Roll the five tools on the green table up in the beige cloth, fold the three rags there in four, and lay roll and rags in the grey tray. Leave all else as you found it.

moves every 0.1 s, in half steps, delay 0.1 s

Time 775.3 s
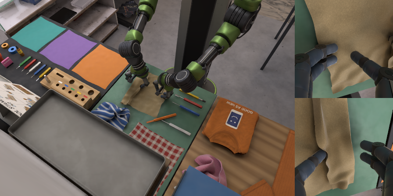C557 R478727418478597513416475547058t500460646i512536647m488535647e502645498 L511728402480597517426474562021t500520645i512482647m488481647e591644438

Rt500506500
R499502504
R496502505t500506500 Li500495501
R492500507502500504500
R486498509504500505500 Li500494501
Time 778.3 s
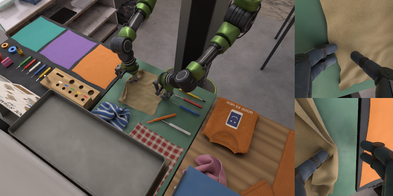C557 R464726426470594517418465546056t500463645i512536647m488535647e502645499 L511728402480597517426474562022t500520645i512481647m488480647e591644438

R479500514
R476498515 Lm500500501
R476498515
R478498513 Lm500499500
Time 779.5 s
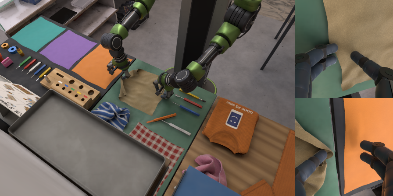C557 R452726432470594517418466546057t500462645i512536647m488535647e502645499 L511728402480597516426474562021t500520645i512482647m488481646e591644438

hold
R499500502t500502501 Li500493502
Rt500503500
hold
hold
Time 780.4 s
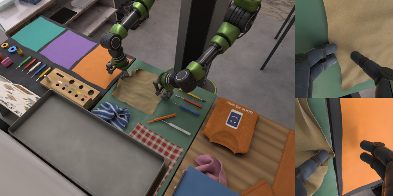C557 R452726432470594517418465546054t500464646i512536647m488535647e502645499 L511728402480597517426474562022t500520645i512480646m488481647e591644438

Li500494502
Rt500499500
R502498501
R502492501 L505496504m500500499
R503482500t500499499 L505488504
R503476500t500499500 L502482504i500495502
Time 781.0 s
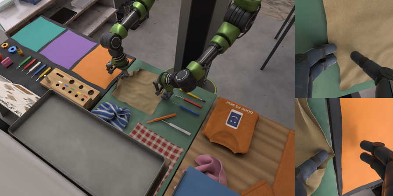C557 R452725432470594517418465546055t500463646i512536647m488535647e503645499 L511728403480597517426474562024t500520645i512477647m488481646e592644438

R506476499 L500480503i500499501m500500501
R507478498 L500484503i500504499m500500501
R510480497 L500488503i500506499
R514482498500500497500 L498492506
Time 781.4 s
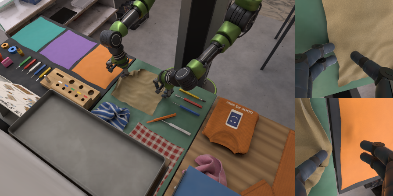C557 R453721432470594517418465546056t500463646i512536647m488535647e503645500 L511725403481597517426474562023t500520645i512478647m488481647e593645439

R520486500498500496500 L497496510i500503499
R530488503496500495500 L497498518
R541488506496500495500 L496500525
R552488507496500492500 L495498534
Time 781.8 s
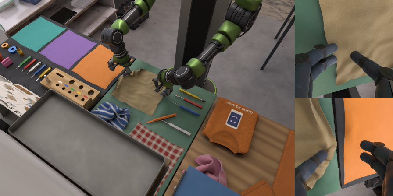C557 R457719432472595516417468546056t500463646i512536647m488535647e505645502 L510725405481597517426474562022t500520645i512481647m488481647e593645440

R561490509 L494500541
R571492509496500492500 L495500546
R574496511496500495500 L495498546
R556496510496500495500 L496498535
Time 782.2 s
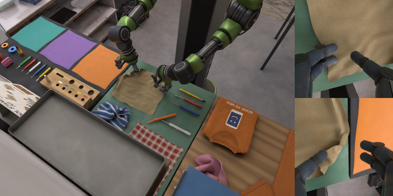C557 R468718433476596514416472547056t500463646i512536647m488535647e508644508 L509725412481597517426475562022t500520645i512481647m488481647e596645443

R531498506
L498500506
hold
hold
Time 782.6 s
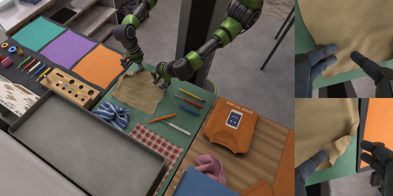C557 R472718434477596513416474547056t500463646i512536647m488535647e508644511 L508725415481597517426474562022t500520645i512481647m488481647e597645443

hold
hold
hold
hold
hold
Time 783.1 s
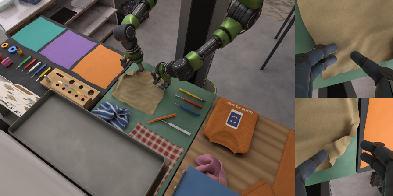C557 R472718434477596513416474547056t500463646i512536647m488535647e508644511 L508725415481597517426474562022t500520645i512481647m488481647e597645443

R511502506502506504500 L487500480
R520506510504514505500 L473502462
R526508512504518508500 L466502449
R526506509504520508500 L469504454
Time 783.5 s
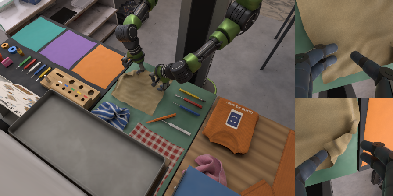C557 R475719435476596516419471551056t500463646i512536647m488535647e508644512 L505725410480597517426474562022t500520645i512481647m488481647e592645439

R524504508504518508500 L477504465
R524504508505518506500 L485506476
R522504507504512505500 L493510490
R521502506 L498514496
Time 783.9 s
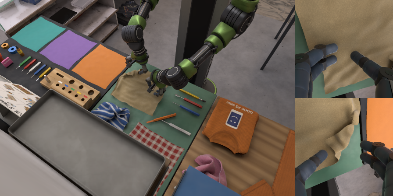C557 R478719436474594522426466558056t500463646i512536647m488535647e507643515 L501726404481597517426474562022t500520645i512481647m488481647e587644435

R519502505 L500516500
R519502502 L502516501
R517504500 L504510498
R516504499 L510506497
